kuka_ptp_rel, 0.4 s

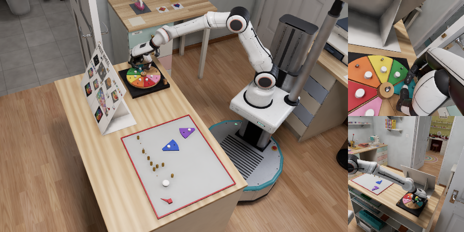R joints 67 31 90 8 24 -26, 378 -653 51, 1 -3 -100, 51 -86 3, 5, tips 25 47 154, 26 82 157, 9 64 89, -14 61 79, -31 60 72. Torso joints 464. Base. Camera 1360 394 1267, -52 -40 -75, -65 75 5

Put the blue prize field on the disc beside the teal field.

PTP_REL {A1 -4.00, A2 -4.97, A3 4.13, A4 -16.45, A5 -0.06, A6 22.80}
GRIP(20.2)
SET_thumb({thumb_x -1.3, thumb_y -8.7, thumb_z 0.0})
SET_index({index_x -2.0, index_y 13.2, index_z -0.2})
SET_middle({middle_x 0.0, middle_y -1.1, middle_z 11.6})
SET_ring({ring_x 0.7, ring_y -3.0, ring_z 10.4})
SET_little({little_x 0.1, little_y -3.4, little_z 8.6})
